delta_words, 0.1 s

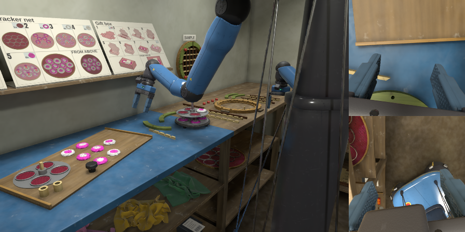R 596 376 1359, 0 100 0, 91 0 -43, 94. L -181 333 1221, -31 92 -22, -78 -12 62, 73. Base. Camera 1233, 0 30 95, 100 1 0

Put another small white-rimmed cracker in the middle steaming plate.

R right 0 L left 31 down 11 near 43 tipaway 3 ccw 6 tipright 2 B500500500
